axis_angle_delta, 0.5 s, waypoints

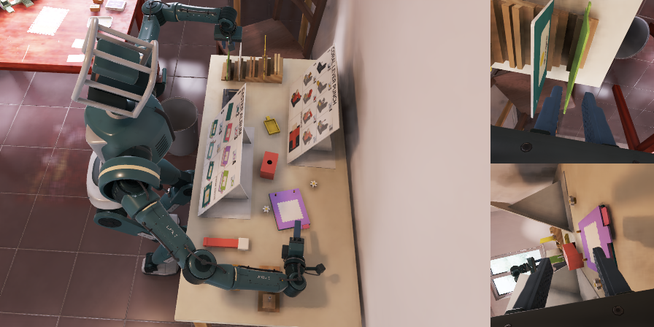R 568 -297 69, 21 95 -23, 3 -24 -97, 50. L 372 515 162, 1 32 -95, -99 13 4, 26. Base. Camera 335 -819 1354, 5 53 -85, 100 -7 2

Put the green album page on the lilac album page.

right position: 0.0 0.0 0.0
left position: 0.1 1.6 -4.9; rotation: 0.15 0.99 0.08 1.0; gripper: 1.4
